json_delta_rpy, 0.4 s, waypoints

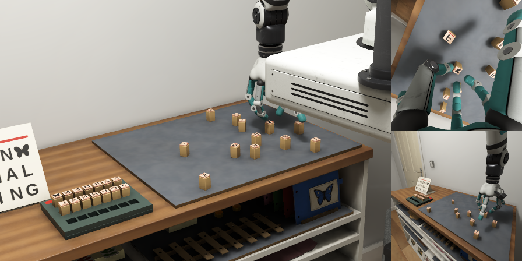R 546 -157 916, 0 1 -100, 34 94 0, 34, tips 0 -25 147, 113 -37 129, 15 20 146, -15 20 147, -113 -37 129. Base. Camera -535 853 1444, 76 -54 -36, -59 -80 -4

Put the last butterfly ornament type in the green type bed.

{"arm": {"position": {"x": 0.6, "y": 0.7, "z": -5.2}, "rotation": {"roll": -0.3, "pitch": -0.1, "yaw": -0.1}, "thumb": {"thumb_x": 0.0, "thumb_y": -0.1, "thumb_z": 0.0}, "index": {"index_x": 0.0, "index_y": -0.2, "index_z": 0.3}, "middle": {"middle_x": 0.0, "middle_y": 0.1, "middle_z": 0.0}, "ring": {"ring_x": -0.4, "ring_y": 0.8, "ring_z": 0.0}, "little": {"little_x": 0.5, "little_y": -0.2, "little_z": 0.5}}}
